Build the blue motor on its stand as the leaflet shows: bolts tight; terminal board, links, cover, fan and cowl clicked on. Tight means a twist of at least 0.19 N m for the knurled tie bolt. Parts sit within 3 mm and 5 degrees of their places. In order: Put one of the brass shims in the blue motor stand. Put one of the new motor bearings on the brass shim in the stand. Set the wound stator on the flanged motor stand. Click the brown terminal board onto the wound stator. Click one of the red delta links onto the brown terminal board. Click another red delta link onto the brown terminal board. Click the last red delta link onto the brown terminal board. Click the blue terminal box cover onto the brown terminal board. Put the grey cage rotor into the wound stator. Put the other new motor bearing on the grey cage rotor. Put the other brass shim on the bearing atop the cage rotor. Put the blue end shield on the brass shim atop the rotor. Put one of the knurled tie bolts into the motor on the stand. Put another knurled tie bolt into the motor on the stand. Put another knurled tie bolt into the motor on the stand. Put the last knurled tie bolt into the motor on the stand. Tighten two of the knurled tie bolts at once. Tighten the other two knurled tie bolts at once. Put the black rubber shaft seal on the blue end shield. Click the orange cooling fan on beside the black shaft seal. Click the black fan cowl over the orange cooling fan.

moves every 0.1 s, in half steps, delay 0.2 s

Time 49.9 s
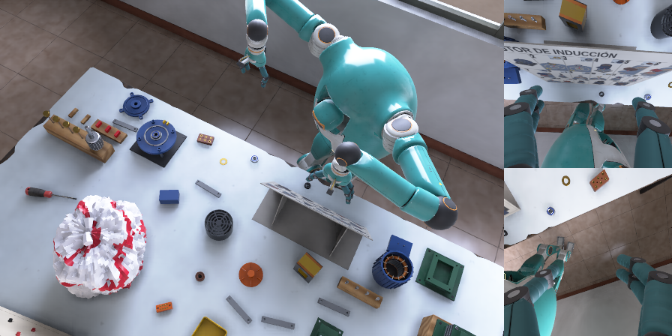C562 R514801506500600500432500573084t500449645i512550647m488550646e515757580 L578801388500600500411500546126t500575646i512426647m488426647e640755351

B481522500
B483519500
B486516500
B488514500
B490512500
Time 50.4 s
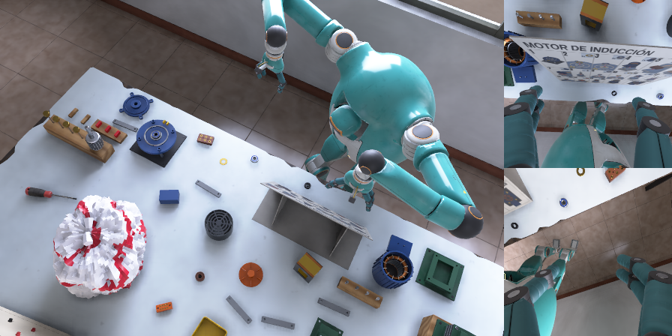C562 R529801500500600500432500573084t500449645i512550647m488550646e531757574 L594801382500600500411500546126t500575646i512426647m488426647e656755345

B492509500
B495506500
hold
B500502503
B500505511
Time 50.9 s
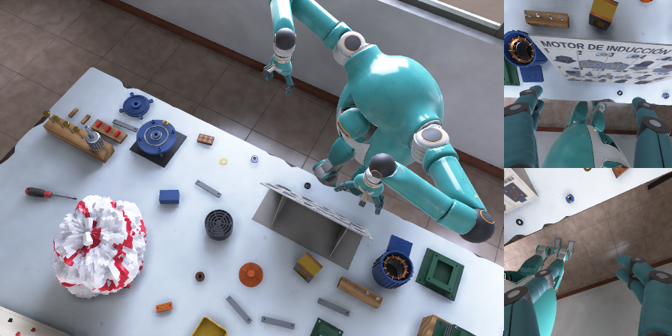C562 R535801498500600500432500573084t500449645i512550647m488550646e538757571 L600801380500600500411500546126t500575646i512426647m488426647e663755342

B501511522
B501518534
B502523544
B502527552
B502531559
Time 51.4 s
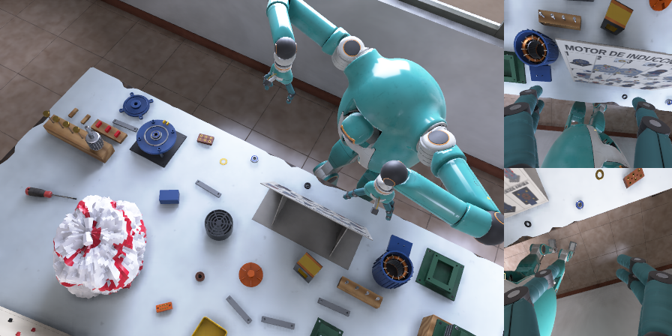C562 R536801485500600500426500567084t500449645i512550647m488550646e534757560 L610801372500600500408500538126t500575646i512426647m488426647e673755340

B501533564
B501535567
B502535568
B502534567
B502533564
